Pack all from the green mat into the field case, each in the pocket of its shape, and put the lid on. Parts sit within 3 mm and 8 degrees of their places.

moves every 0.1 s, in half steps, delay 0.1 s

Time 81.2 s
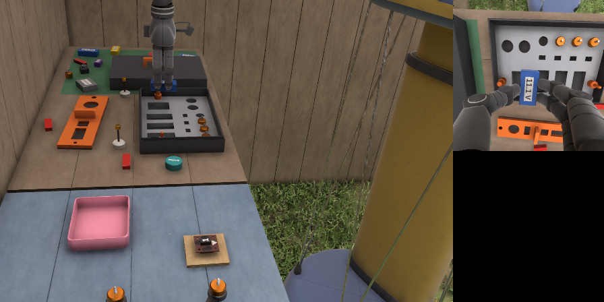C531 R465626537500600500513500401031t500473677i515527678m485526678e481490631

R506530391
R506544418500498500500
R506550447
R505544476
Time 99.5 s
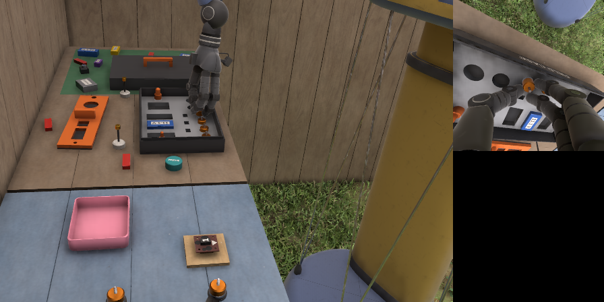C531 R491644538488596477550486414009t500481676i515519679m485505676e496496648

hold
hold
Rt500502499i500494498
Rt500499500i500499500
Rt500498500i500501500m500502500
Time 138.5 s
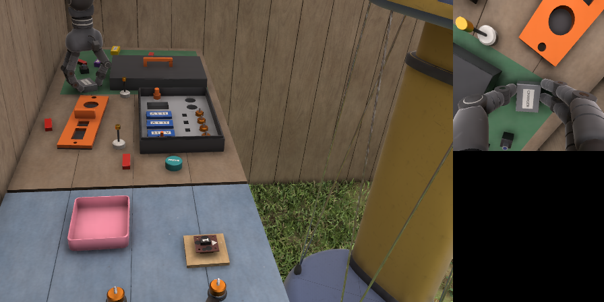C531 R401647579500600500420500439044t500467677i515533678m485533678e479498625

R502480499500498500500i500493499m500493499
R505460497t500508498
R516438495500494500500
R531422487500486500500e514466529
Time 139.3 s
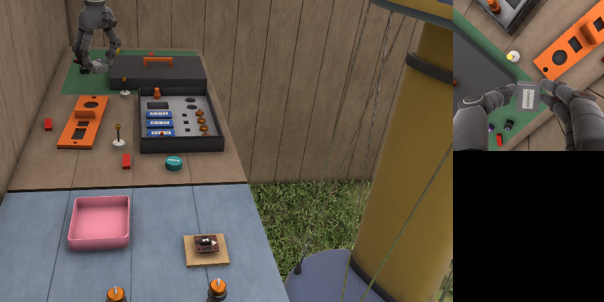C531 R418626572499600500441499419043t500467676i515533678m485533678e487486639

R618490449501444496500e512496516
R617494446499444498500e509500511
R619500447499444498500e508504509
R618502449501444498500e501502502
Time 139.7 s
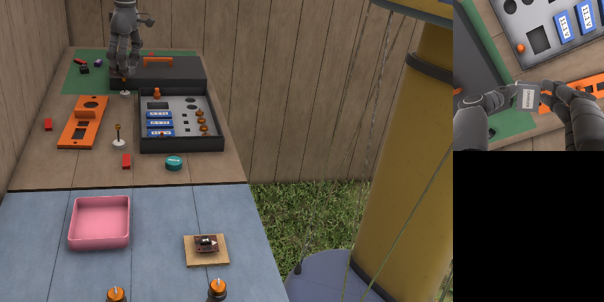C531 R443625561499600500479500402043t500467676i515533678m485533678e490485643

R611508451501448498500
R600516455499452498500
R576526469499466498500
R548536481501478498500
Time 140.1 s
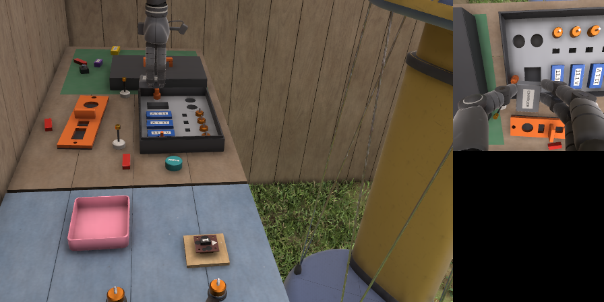C531 R463629552499600501512501401043t500467676i515533678m485533678e488487641

R524540491
R509538497
R504532499498500499500
R502524499
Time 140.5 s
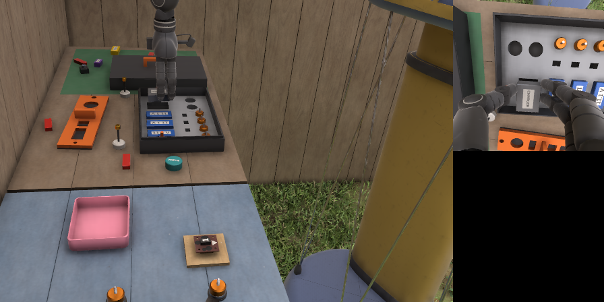C531 R466638551500600501517501401043t500467676i515533678m485533678e486491638

R502512499e496502493
hold
hold
hold
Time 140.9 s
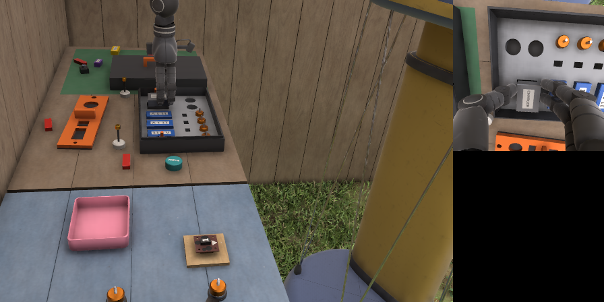C531 R466640550500600500517500401043t500467676i515533678m485533678e486491637

R501502504498500501500
R498508506495500503500
R498512506497500503500
R501510502
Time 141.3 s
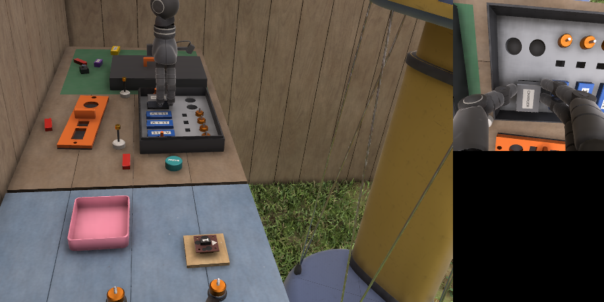C531 R465642552499600498517499402043t500467676i515533678m485533678e487492638

R502510499
R503508497
R502504499
hold
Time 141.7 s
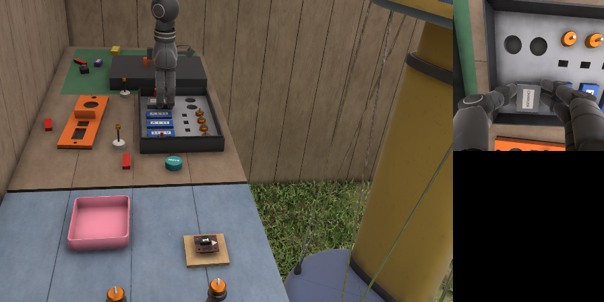C531 R465644551499600499517499401043t500467676i515533678m485533678e486493637

hold
hold
Rt500506499i500495499m500494499
Rt500502500i500498500m500498500
Rt500499500i500501500m500501500
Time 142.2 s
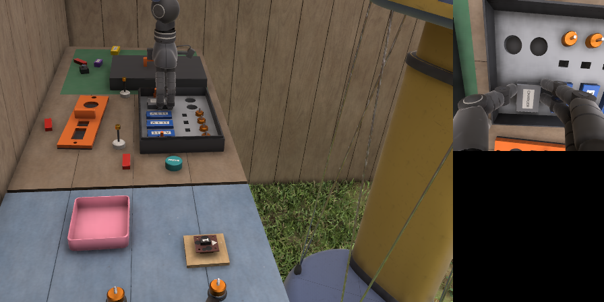C531 R465644551499600498517499401044t500467677i515533678m485533678e486493637

Rt500498500i500502500m500502500
Rt500497500i500504500m500504500
hold
Rt500498500m500502500
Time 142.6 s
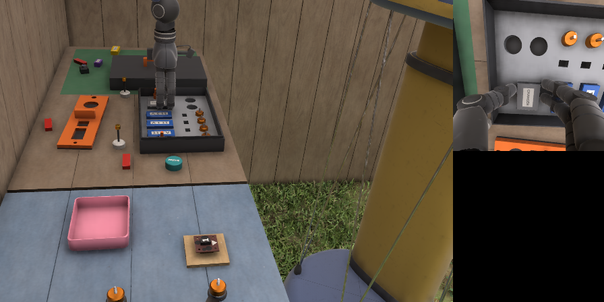C531 R465644551499600498517499401049t500464677i515536678m485536679e487493637

hold
Rt500499500
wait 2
R502480499t500509500i500491500m500491500
R500462500t500512500i500487500m500487500
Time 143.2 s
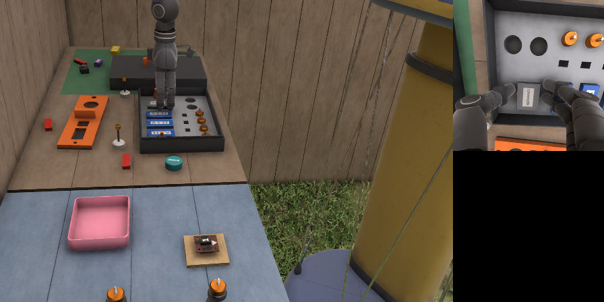C531 R465643551499600498517499402049t500464677i515535679m485535679e487492638

R492440506500498500500t500512500i500487500m500487500
R477428514500496500500t500502499i500497499m500497499
R444438531501490498500t500506498i500495498m500495498
R413460551501484496500t500501500i500498500m500498500e510478516
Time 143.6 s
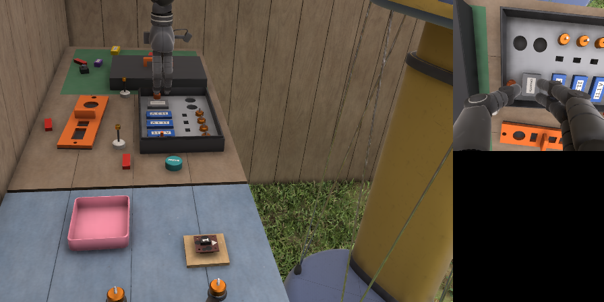C531 R459630555499600498521498402028t500474676i515525678m485525678e490487644

R396482560499482496500t500504500i500496500m500496500e504482507
R394492558499484498500t500505499i500495499m500495499e497492497
R409498551501486498500t500501500i500498500m500498500e491498489
R426500542502488501500t500501500i500499500m500499500e486500483
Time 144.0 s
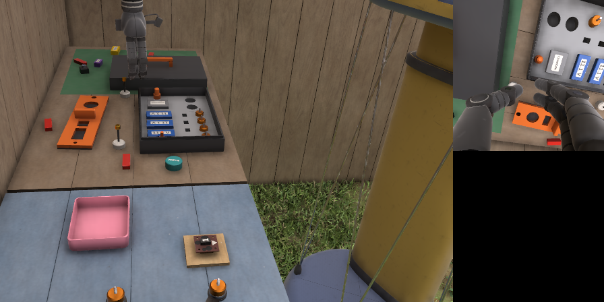C531 R437628567502600497533497406018t500479675i515520677m485520677e490485644

R454506528502492501500t500497501i500502501m500502501
R479510514t500501500i500499500m500499500
R494508506501498502500t500499501i500500501m500500501
hold
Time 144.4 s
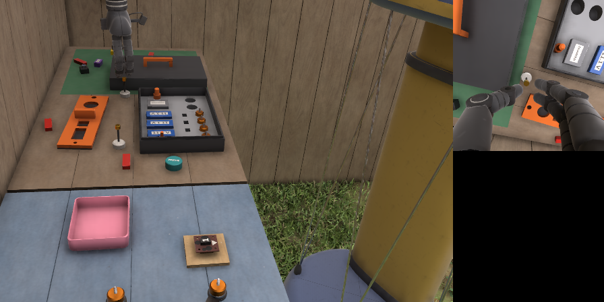C531 R430631572503600498536497407019t500478676i515520678m485520678e489485642

Rm500501500
hold
hold
R501504498
R500510500
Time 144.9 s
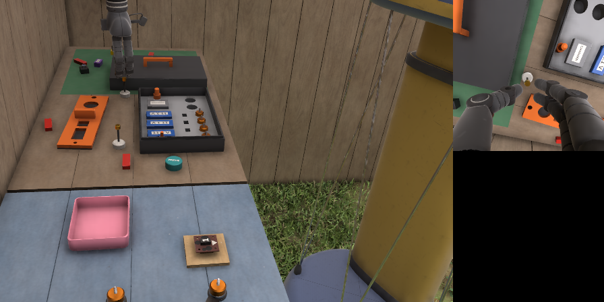C531 R430631572502600498537498407021t500477677i515521679m485521678e489485642

R500518500500502500500
R500522500
R502522499
R502516499
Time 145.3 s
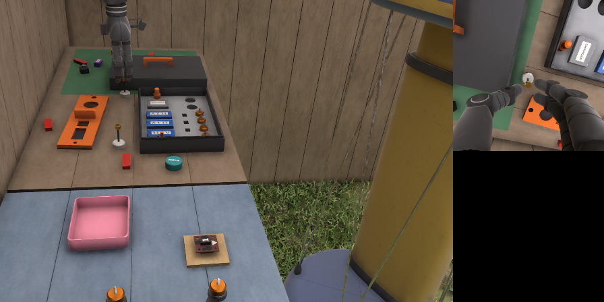C531 R430636572502600498536498407021t500477677i515521679m485521678e487487640

R502508499499500502500
hold
hold
hold
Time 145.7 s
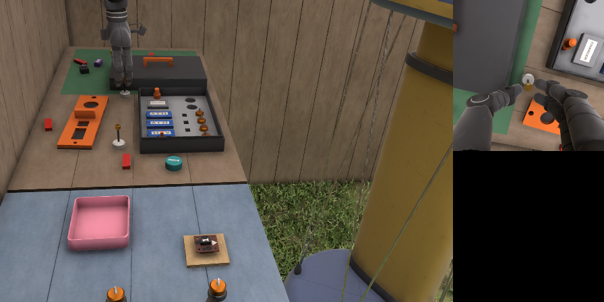C531 R430638572502600498536498407021t500477677i515521679m485521678e487488640

hold
Rt500505500i500495500m500496500
Ri500494500m500495500
Rt500506500i500494500m500495500
Rt500506500i500494499m500495500
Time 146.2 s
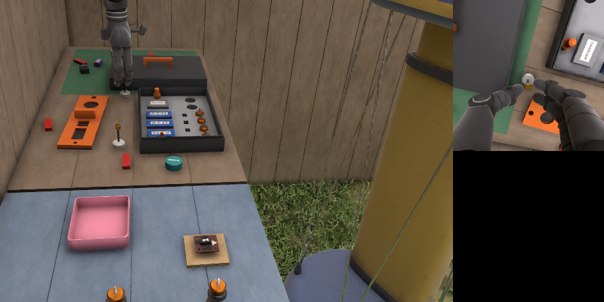C531 R430638572502600498536497407013t500481677i515516679m485518678e487488640

Rt500505500i500494499m500495500
Rt500501500i500499500m500495500
Rm500495500
Rm500495500
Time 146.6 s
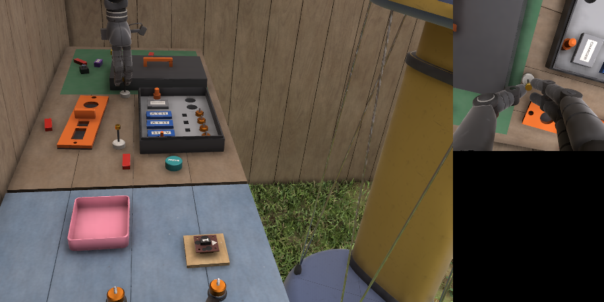C531 R430638572502600498536497407006t500485677i515514679m485512678e487488640

Rt500503499i500498499m500499500
Rt500506498i500495498m500499499
Rt500508497i500493497m500497498
Rt500508497i500492497m500496498
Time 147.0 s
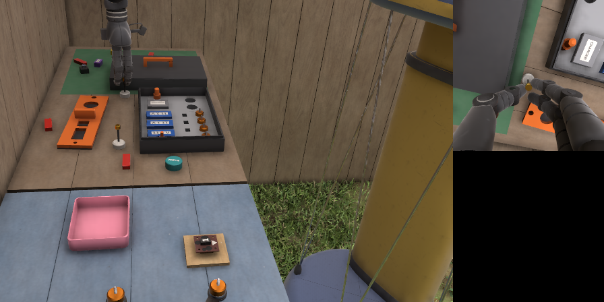C531 R430638572502600498536497407003t500486677i515514679m485509678e487488640

R502494501
R502480501t500507497i500491497
R505460497
R514438494500498500500
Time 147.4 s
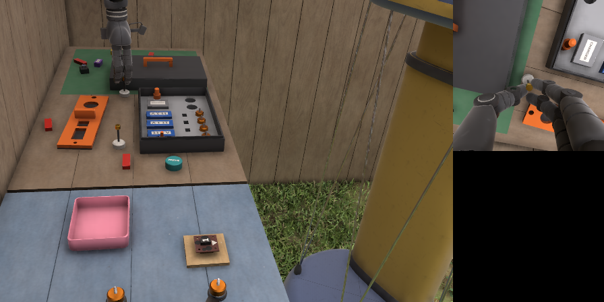C531 R429635572502600498536497407000t500487676i515514679m485506676e489487641

R531424489
R561428479500494500500
R590444465501490498500e520482525
R612470457501488498500e514490517
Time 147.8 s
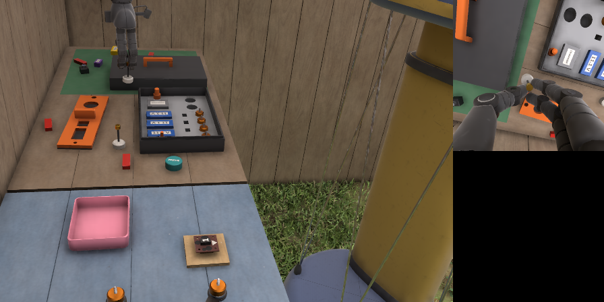C531 R438621569501600498539497408000t500487676i515514679m485506676e494482648

R617488452501488498500e508500509
R621498454501488498500e503504503
R621498454501488498500
R619502453501488498500
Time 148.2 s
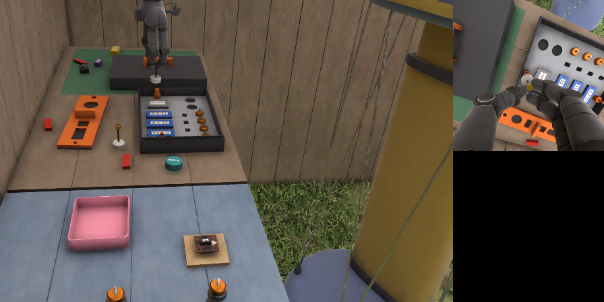C531 R463619559501600499547498412000t500487676i515514679m485506676e495482649

R612512455499488498500
R588530466499490498500
R557544478
R529544488
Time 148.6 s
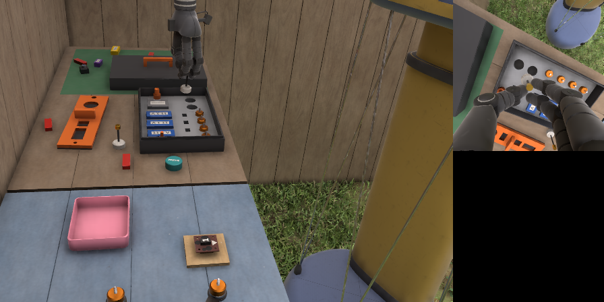C531 R483624551502600499554498416000t500488676i515514679m485506676e491487645

R511534497
R504516499500498500500
hold
hold
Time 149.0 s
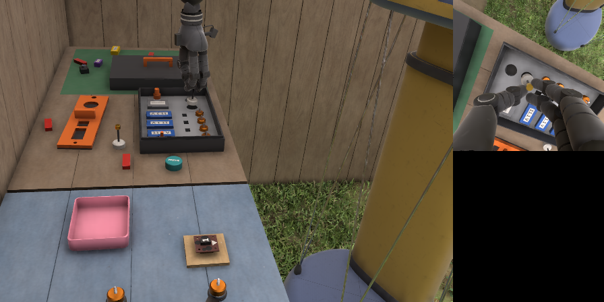C531 R485631550502600499554498416000t500487676i515514679m485506676e490489643

hold
R497502503496500493500t500505498i500490496
R492508506492500485500
R492510506493502488500
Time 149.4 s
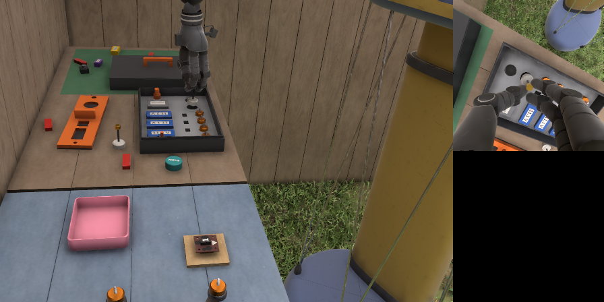C531 R485631550506600497554494416000t500487676i515514679m485506676e491489644

R499510504e500498500
R502510501
R503510497
R504512499
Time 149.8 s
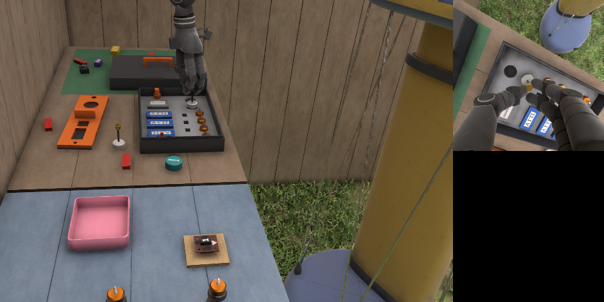C531 R484634551510599495553490416000t500487676i515514679m485506676e491489644

R504514501
R502508501
R502500499500500500500
R502496499
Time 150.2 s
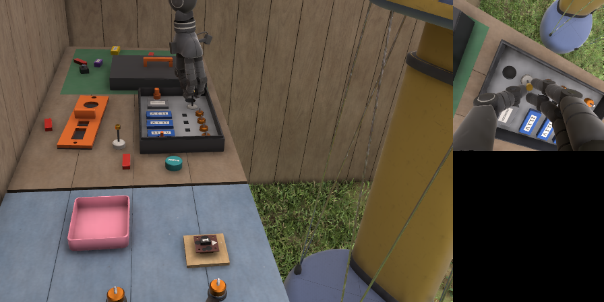C531 R484637551510599495553490416000t500487676i515514679m485506676e490490643

hold
Rt500504499i500492497
Rt500501500i500497499
Rt500499500i500501500m500501500
Rt500498499i500502500m500503500
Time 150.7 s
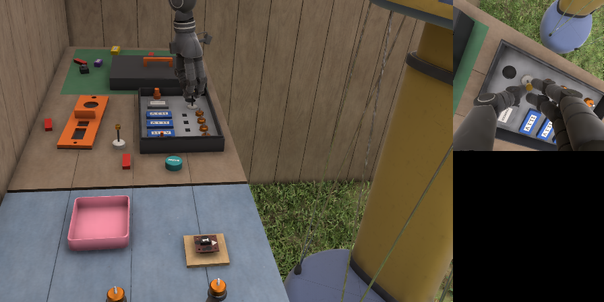C531 R484637551510599495553490416001t500486677i515514679m485506676e490490643

Rt500497499i500503499m500504500
Rt500496500i500504500m500505501
Rt500495500m500509501
Rt500497500i500502500m500508501
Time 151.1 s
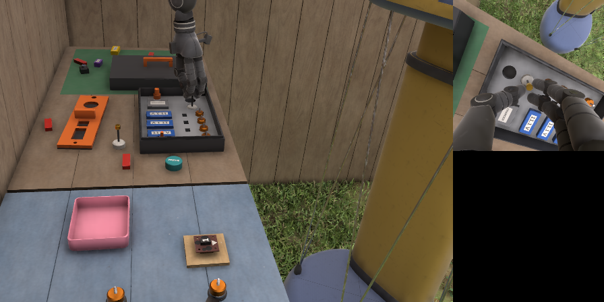C531 R484637551510599495553490416009t500483676i515518679m485510676e490490643

Rt500498500m500506501
Rm500504501
R502496499
R501482496
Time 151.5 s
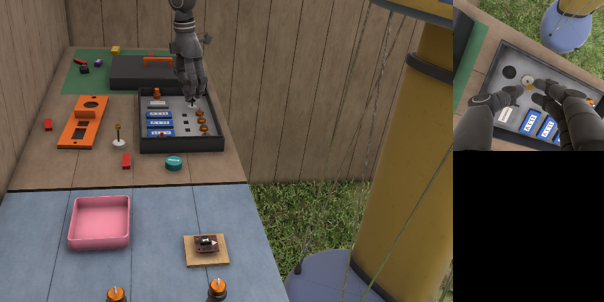C531 R484637551510599495553490416016t500480676i515519678m485518678e490490643

R495468490500498500500
R480464469502494501500
R463468445501490502500
R445476420501488502500e448498430
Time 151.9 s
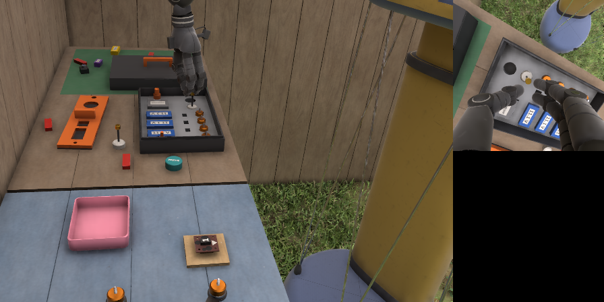C531 R481631546510599496556491418016t500480676i515519678m485518678e487489639

R436484407501486502500e440498410
R432490402503484505500e440504402
R432496402503484505500e446506404
R432496402501484504500e451508401
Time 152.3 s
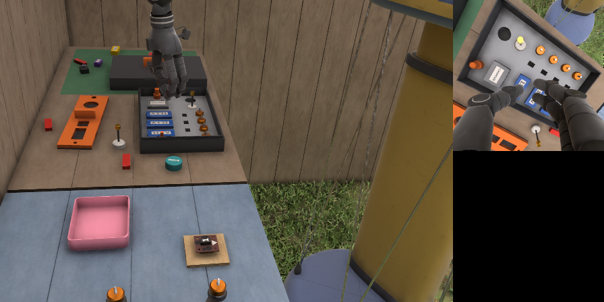C531 R466628527508600498564493424016t500480676i515519678m485518678e474489618

R430496401500484506500e455504400
R431498404500484506500e460506398
R436500407501484504500e467506404
R444500418501486504500e474506415
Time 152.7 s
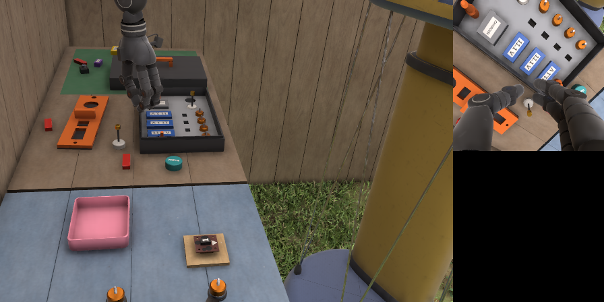C531 R451628506506600499573495432016t500480676i515519678m485518678e465490596

R454502431500490506500e481506427
R470504455499494504500
R486510479
R497508495499498502500
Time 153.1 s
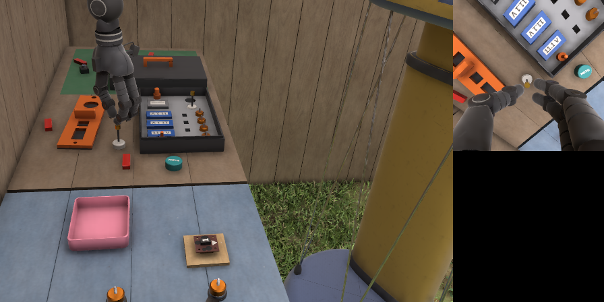C531 R442630494504600500578497437016t500480676i515519678m485518678e462491585

hold
R504496499499500502500
hold
R502498499t500498500i500502499m500502500
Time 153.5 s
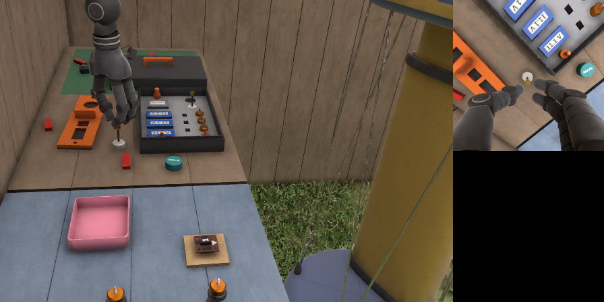C531 R442631494503600499578497438016t500480676i515519678m485518678e462491585

R502504501
R502510501499500502500i500502500m500502500
R502518501
R502522501
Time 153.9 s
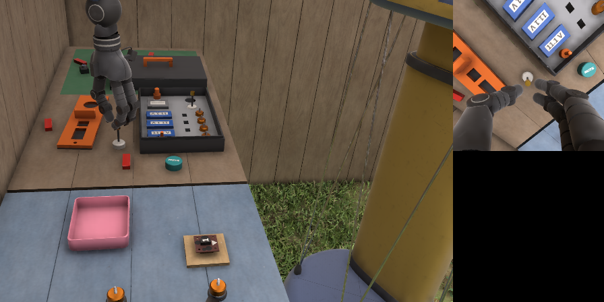C531 R441633494502600499578497438020t500478676i515521678m485520678e463492585

R502520499
R502514499
R502508499
hold
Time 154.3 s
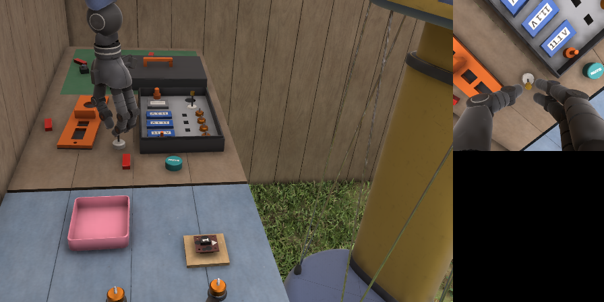C531 R441637494503600499578497438020t500478676i515521678m485521678e463495584

hold
hold
Rt500504500i500495500m500495500
hold
Rt500504500i500495500
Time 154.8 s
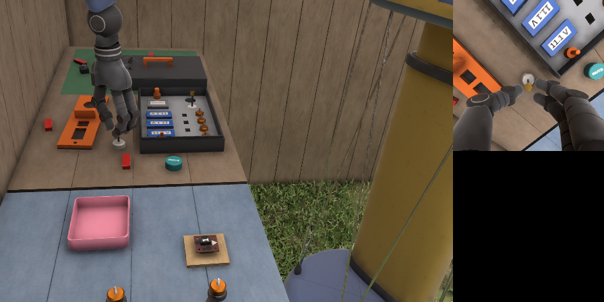C531 R441637494502600499578497438016t500480676i515519678m485519678e463495584

Rt500504500i500495500m500495500
Rt500504500i500495500m500495500
Rt500504500i500495500m500495500
Rt500499500i500499500m500495500
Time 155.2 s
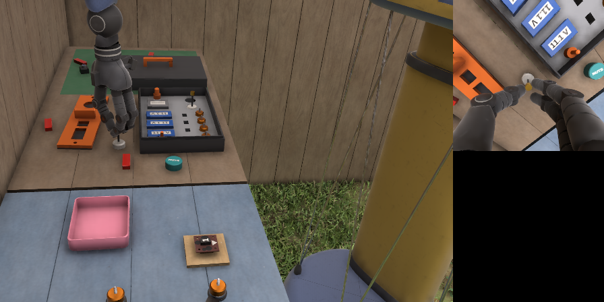C531 R441637494502600499578497438007t500484676i515514678m485513678e463495584

Rm500495500
Rt500502500i500497499m500500499
Rt500506498i500495498m500499498
Rt500509497i500493497m500497498
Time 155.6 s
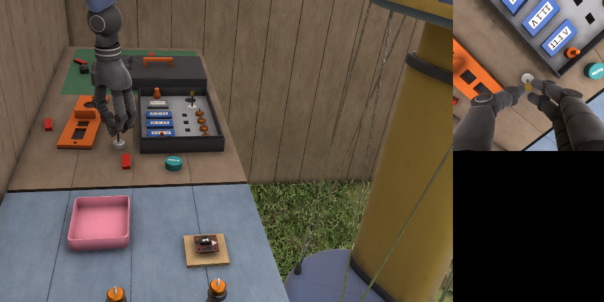C531 R441637494502600499578497438005t500484677i515513678m485509677e463495584

Ri500492497
R504488499
R504472499
R503450503
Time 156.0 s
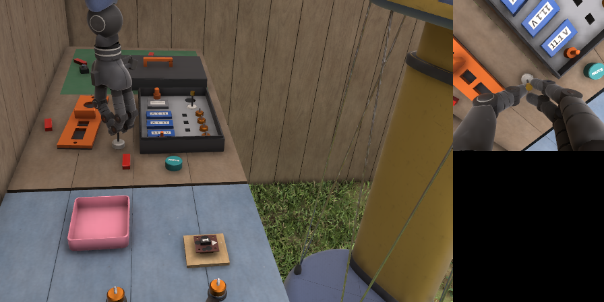C531 R441636494502600499578497438001t500487676i515513678m485506676e463494585

R508426509e500460521
R519414527500498500500
R536416553500496500500
R551438579501494498500
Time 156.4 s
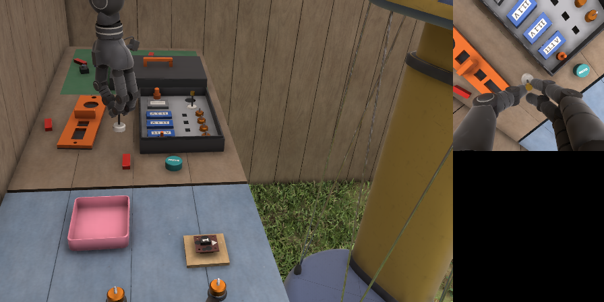C531 R444621498502600499579498438000t500487676i515513678m485506676e465485595

R563466595501492498500e532482594
R568490605502490499500e538490595
R568498605502490499500e544494601
R568498605501490498500e552498604
